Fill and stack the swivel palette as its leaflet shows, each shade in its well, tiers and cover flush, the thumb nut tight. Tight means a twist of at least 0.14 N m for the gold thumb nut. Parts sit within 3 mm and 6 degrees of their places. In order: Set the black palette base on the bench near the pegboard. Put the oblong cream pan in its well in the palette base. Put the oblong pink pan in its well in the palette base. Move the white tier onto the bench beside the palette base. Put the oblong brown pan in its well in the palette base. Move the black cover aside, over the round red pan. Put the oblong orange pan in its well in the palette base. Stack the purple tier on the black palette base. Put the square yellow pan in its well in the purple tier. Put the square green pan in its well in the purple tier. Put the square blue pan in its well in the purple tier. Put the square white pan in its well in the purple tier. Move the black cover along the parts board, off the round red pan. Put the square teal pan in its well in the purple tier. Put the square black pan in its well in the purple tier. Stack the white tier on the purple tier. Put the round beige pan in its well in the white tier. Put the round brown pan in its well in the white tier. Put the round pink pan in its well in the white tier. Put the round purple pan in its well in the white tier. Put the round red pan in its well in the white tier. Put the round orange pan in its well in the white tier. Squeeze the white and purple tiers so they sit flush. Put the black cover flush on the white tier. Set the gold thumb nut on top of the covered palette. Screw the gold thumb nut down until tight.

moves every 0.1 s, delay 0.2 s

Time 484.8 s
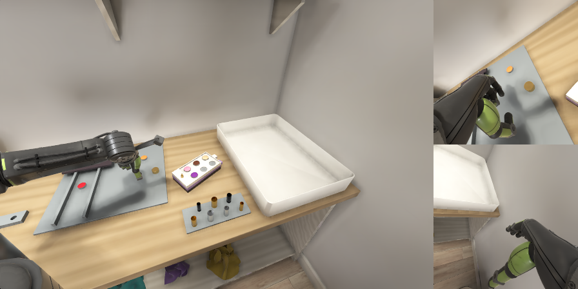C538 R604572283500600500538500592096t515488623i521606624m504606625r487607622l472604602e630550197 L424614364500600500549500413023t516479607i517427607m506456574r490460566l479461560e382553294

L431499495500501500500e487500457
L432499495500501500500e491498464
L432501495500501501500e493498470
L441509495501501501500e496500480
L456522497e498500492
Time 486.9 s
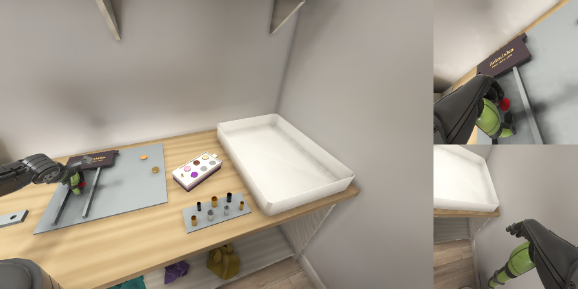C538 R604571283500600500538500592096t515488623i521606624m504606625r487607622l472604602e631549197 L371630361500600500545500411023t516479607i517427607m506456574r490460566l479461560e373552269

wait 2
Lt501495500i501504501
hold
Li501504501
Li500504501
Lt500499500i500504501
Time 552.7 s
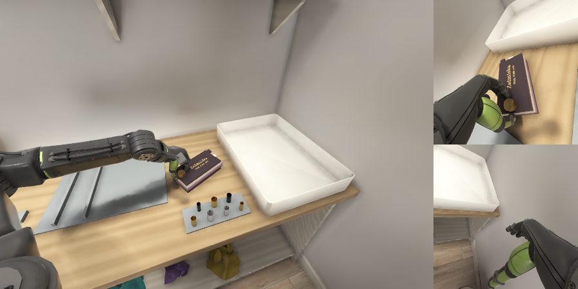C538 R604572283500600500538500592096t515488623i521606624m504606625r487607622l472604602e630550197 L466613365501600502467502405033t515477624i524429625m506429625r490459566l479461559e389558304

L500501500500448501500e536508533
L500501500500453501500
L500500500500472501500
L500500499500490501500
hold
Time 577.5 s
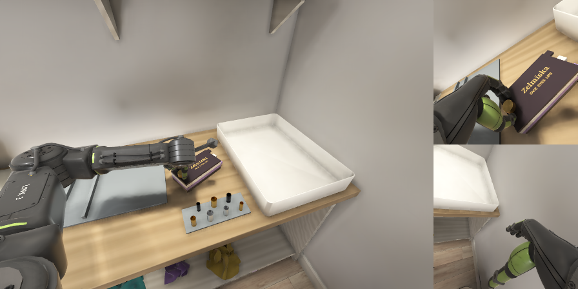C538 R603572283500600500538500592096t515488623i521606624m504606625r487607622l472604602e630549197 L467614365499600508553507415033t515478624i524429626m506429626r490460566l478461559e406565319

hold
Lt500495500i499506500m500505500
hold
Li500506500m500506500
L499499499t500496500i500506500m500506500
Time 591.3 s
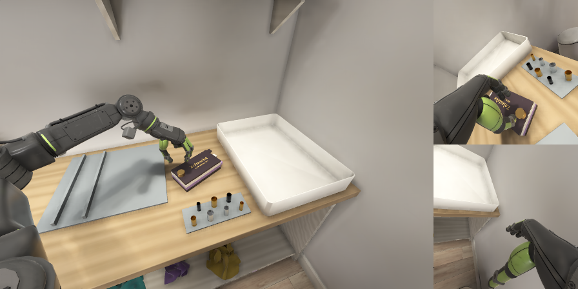C538 R604572283500600500538500592096t515488623i521606624m504606625r487607622l472604602e630549197 L466597365507600498401507485039t515480624i524426626m507426625r490460566l478461559e392558308

hold
hold
hold
hold
hold
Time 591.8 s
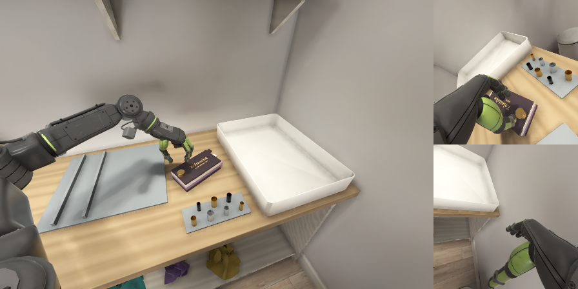C538 R604572283500600500538500592096t515488623i521606624m504606625r487607622l472604602e630549197 L466597365507600497401507485039t515480624i524426626m507426625r490460566l478461559e392558308

hold
hold
hold
hold
hold
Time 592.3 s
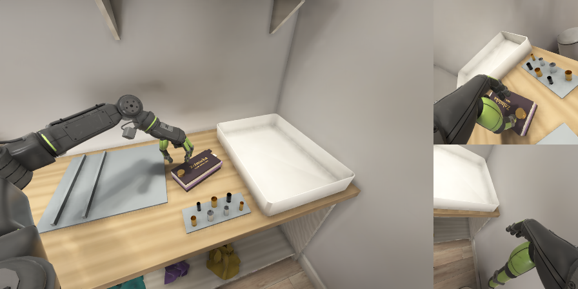C538 R604572283500600500538500592096t515488623i521606624m504606625r487607622l472604602e630549197 L466597365507600497401507485039t515480624i524426626m507426625r490460566l478461559e392558308

done
